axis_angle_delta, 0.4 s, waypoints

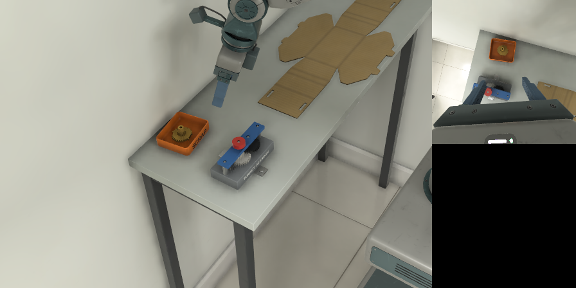R 526 192 165, 27 11 -96, 38 -93 0, 80. Camera -96 917 961, 48 -52 -71, -79 -61 -8

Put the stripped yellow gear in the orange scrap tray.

done
